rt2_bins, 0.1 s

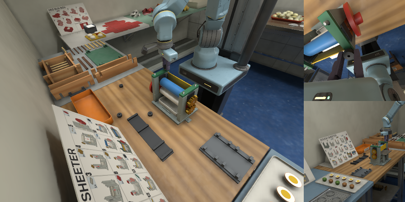R 415 11 198, -1 2 -100, -26 -97 -2, 24. Base. Camera 816 449 539, -41 -58 -70, -78 62 -6

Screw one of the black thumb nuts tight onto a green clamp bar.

0 128 128 128 128 128 120 255 128 128 128
